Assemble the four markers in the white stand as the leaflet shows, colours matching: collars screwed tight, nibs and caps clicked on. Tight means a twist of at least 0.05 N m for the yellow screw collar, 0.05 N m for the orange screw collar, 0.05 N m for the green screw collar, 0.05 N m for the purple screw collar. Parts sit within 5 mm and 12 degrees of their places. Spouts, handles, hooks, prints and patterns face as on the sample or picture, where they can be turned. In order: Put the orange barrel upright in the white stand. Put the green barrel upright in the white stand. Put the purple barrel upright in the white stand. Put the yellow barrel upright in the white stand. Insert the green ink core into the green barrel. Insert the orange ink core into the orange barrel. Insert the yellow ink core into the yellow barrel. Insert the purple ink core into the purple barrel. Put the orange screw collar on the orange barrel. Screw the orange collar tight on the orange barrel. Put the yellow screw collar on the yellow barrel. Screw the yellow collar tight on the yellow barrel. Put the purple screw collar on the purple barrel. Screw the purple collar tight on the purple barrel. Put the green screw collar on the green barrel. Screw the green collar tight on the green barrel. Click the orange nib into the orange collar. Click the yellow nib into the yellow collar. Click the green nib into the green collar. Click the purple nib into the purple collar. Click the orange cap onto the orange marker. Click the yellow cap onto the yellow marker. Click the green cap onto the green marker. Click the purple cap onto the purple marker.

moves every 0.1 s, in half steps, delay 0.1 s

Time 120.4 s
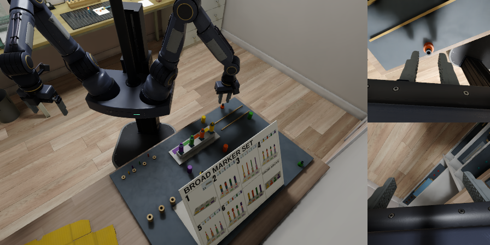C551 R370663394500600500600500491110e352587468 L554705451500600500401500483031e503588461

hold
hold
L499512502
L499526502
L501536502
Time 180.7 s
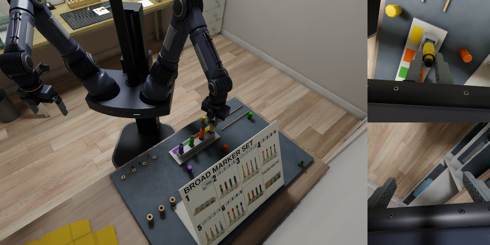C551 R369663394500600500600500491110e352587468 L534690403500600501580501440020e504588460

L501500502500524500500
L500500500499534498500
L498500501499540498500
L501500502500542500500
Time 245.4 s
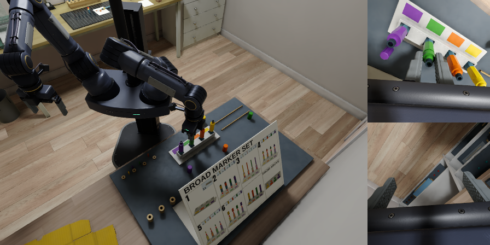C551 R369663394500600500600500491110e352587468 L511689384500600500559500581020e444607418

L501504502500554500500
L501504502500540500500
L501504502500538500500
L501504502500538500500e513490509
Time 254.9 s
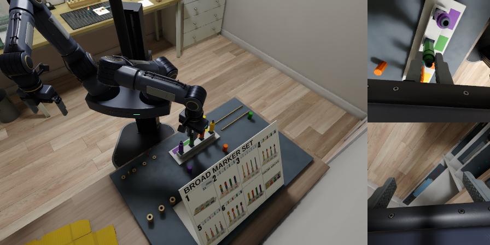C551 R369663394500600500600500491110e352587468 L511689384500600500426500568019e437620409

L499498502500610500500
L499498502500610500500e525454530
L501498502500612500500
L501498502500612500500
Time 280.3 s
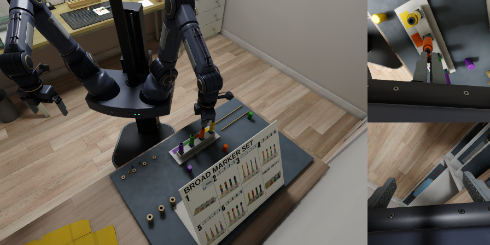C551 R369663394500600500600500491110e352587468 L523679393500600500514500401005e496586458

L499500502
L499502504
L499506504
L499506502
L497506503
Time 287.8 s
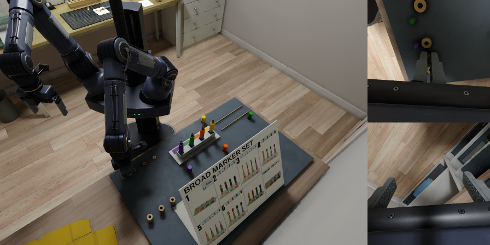C551 R369663393500600500600500491110e352587468 L444711353500600500542500409005e441608418

L517422510e513468532
L533410520e528458540
L558416533e542452544
L577434544502502499500e548454544
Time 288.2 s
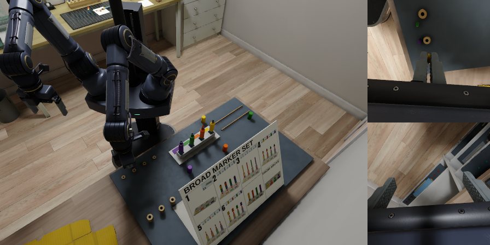C551 R369663394500600500600500491110e352587468 L451694357500600499542499409005e446599427

L587452549e554458541
L595464554e558460541
L595472555e558466541
L600472556e560470543
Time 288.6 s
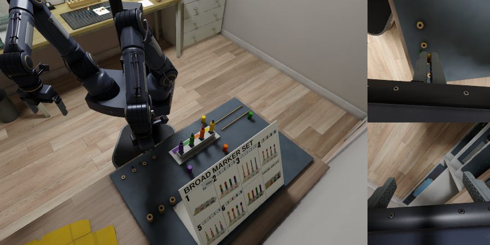C551 R369663394500600500600500491110e352587468 L470686367500600500541500409005e459591436

L600472556e561474545
L595472555e561476545
L598472557500502500500e564480548
L598472557
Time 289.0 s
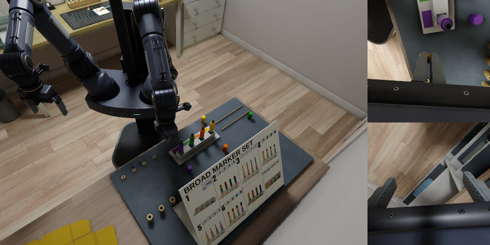C551 R369663394500600500600500491110e352587468 L490680379500600500540500409005e473585446

L595472555
L597470555e568494553
L597470555e561498551
L597472555e542500544
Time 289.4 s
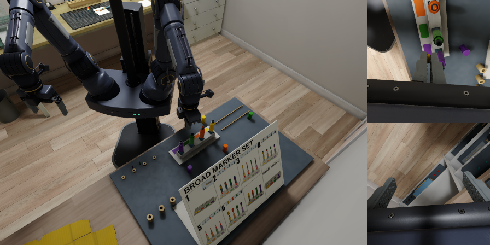C551 R369663394500600500600500491110e352587468 L511675390499600500540500408005e487584458

L595474555
L593478556501502498500
L578500546
L558524535
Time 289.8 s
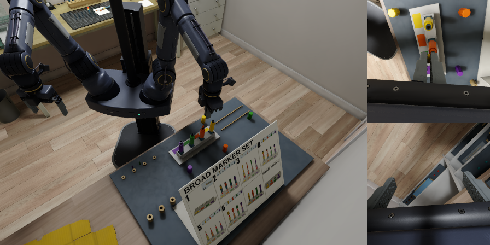C551 R369663394500600500600500491110e352587468 L530672400500600500539500408005e491584461

L535540521
L513538509
L501524504
hold
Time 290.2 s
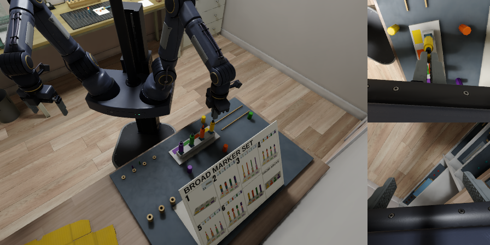C551 R370663394500600500600500491110e352587468 L534679403500600500539500408005e497586462

hold
hold
L500498500
hold
L501502502
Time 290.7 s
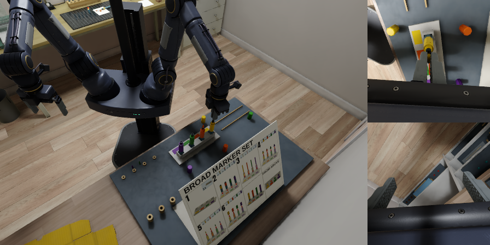C551 R369663394500600500600500491110e352587468 L534679403500600500539500408005e497586462

L499506502
L499508502
L499506502
L499506502
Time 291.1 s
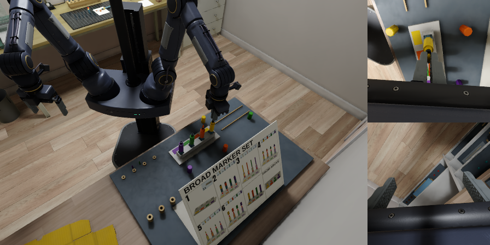C551 R369663394500600500600500491110e352587468 L534681403500600500539500408005e499586462

L499506502
L501504502
L501504502
L501504502
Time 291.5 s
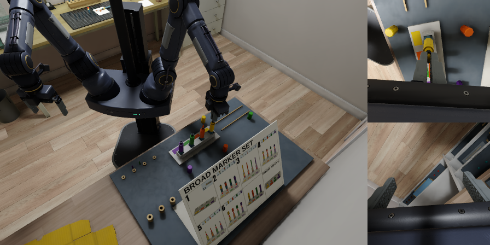C551 R369663394500600500600500491110e352587468 L534682403500600500539500408005e500586463

L499506502
L499508502
L499508502
L501508502
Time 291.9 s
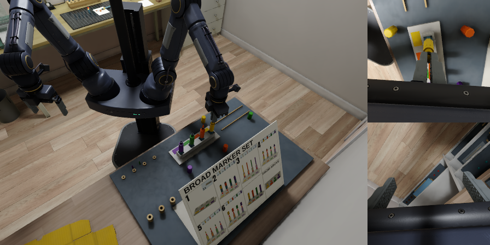C551 R369663394500600500600500491110e352587468 L534684403500600500539500408005e502587463

L501508502
L501512502
L501500502
hold
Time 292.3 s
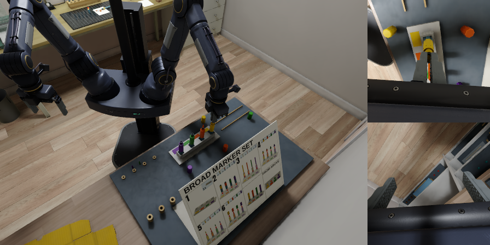C551 R369663394500600500600500491110e352587468 L534684403500600500539500408005e504587464

hold
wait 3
L499500502500500500512
hold
hold
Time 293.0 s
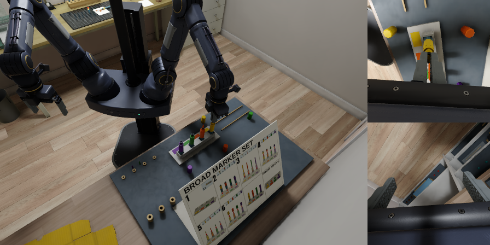C551 R369663394500600500600500491110e352587468 L534684403500600500539500408006e503587463

hold
hold
L499482502
L499458502
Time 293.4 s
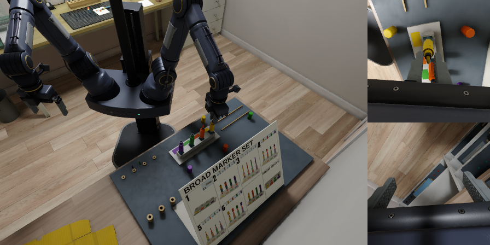C551 R370663394500600500600500491110e352587468 L534684403500600500539500408017e502587463

L486436496500498500500
L464428485500496500500
L438450472500494500500
L416488462500492500500e467496495
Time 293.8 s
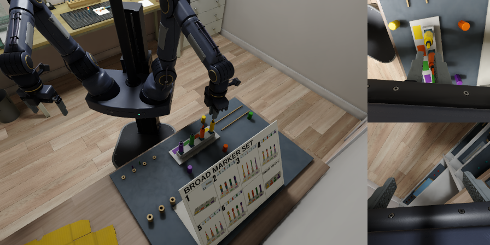C551 R369663394500600500600500491110e352587468 L530671400500600500541500409017e486584460

L404516457500490500500
L401522454500490500500
L401522454498490501500
L403522453498490501500e447504461
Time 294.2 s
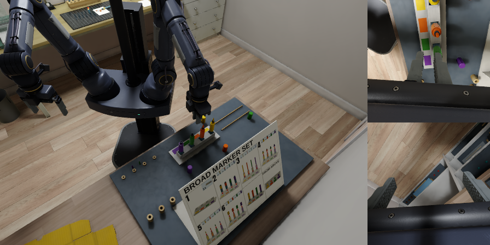C551 R369663394500600500600500491110e352587468 L509674391501600501547500412017e481584456

L404524455498490501500e435508456
L403524453501490502500e433512455
L401522454499490502500e433514457
L404520455498490501500
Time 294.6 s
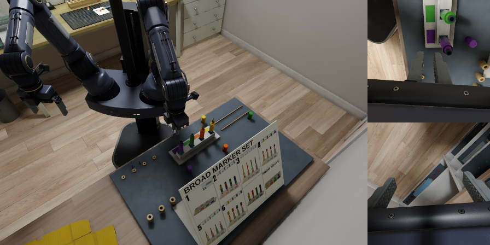C551 R369663394500600500600500491110e352587468 L489679381501600501554501416017e466586447

L401522454498490501500
L403524453500490500500
L408534456499490502500e436534458
L413548459499492502500
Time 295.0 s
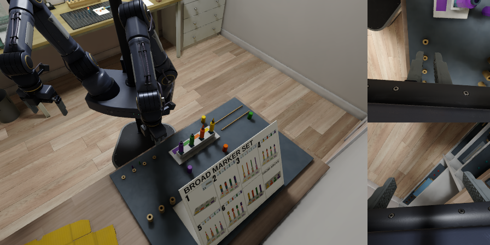C551 R369663394500600500600500491110e352587468 L468684371501600501560500420017e452592438

L430564466498494501500
L452578477500494500500
L476574488
L493556496
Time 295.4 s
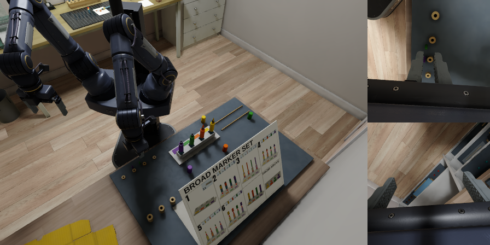C551 R369663394500600500600500491110e352587468 L455699365501600501564500423017e443600429

L498532501
L501510502498500501500
hold
hold
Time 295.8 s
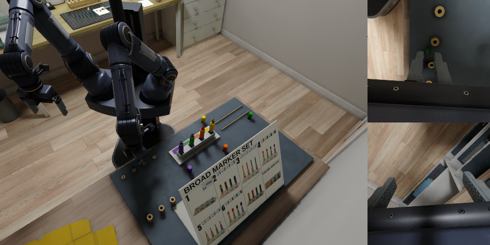C551 R369663394500600500600500491110e352587468 L454705364500600500564500423017e443601427

L501516502e491510492
L499534504e487516483
L497540505e490518480
L499532502e495514483
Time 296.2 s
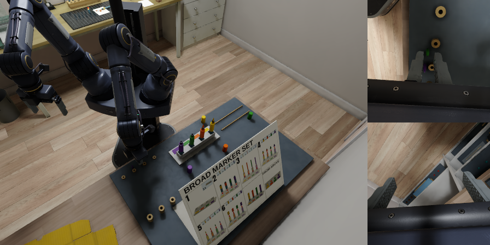C551 R369663394500600500600500491110e352587468 L454710365500600500564500423017e441603425

L501518502
hold
hold
L502498501500500500483
hold
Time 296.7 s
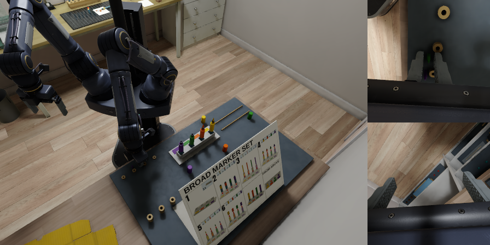C551 R369663394500600500600500491110e352587468 L454713365500600500564500423017e441604424

hold
hold
hold
hold
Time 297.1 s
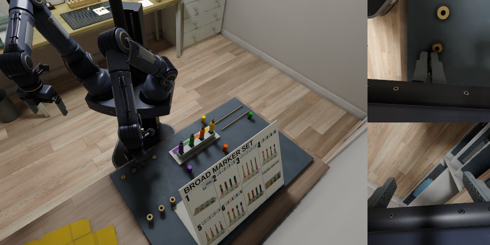C551 R369663394500600500600500491110e352587468 L454713365500600500564500423004e441604424

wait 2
L501474504
L506448505
L517420508
L535410513500496500500e525464543
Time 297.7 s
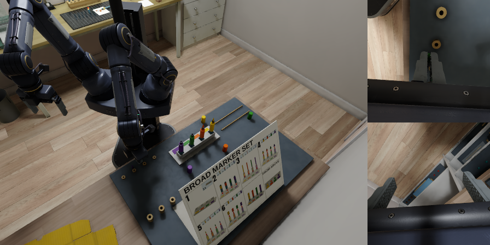C551 R369663394500600500600500491110e352587468 L455704365500600500564500423004e444600428

L558410521500492500500e534462544
L577424529500490500500e543464540
L594442535500488500500e551468533
L601456537500488500500e552474527
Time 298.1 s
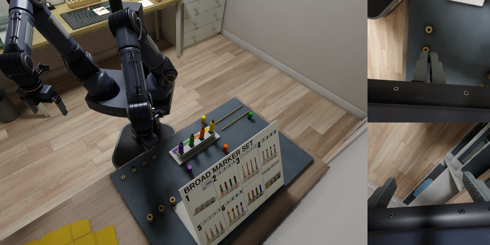C551 R369663394500600500600500491110e352587468 L470688370500600500569500427004e453592437

L602462537502488499500
L602464537502488499500
L602464537501488498500
L605464538499488498500e546486522
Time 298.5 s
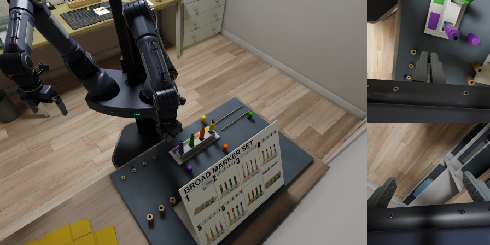C551 R369663394500600500600500491110e352587468 L489681377499600500574501433004e461588441

L601468537500488500500e540490517
L589478534500488500500
L561502524
L528524511
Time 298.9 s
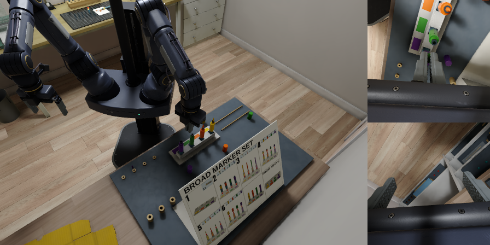C551 R369663394500600500600500491110e352587468 L509676384499600500580501440004e473586445

L509522504
L501508502
hold
hold
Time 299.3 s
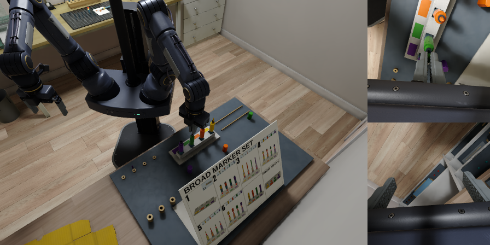C551 R369663394500600500600500491110e352587468 L511679384500600500580500440004e473586444

L501500502500498500500
hold
hold
L500502500
L501506502
